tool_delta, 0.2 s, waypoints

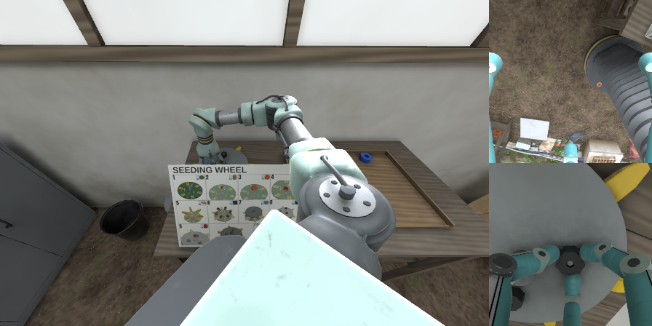R -152 557 517, 0 100 0, -99 0 14, 28, tips 0 -22 146, 19 9 147, -19 14 147. L -482 235 76, 0 100 0, 64 0 77, 142, tips 0 82 147, 71 -41 147, -71 -41 147. Base. Head -50 46. Camera 1444, 0 72 69, 100 0 0

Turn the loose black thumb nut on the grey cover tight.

R499500500500500500505t500498500i501502500m497500500 L500500500 B500500500
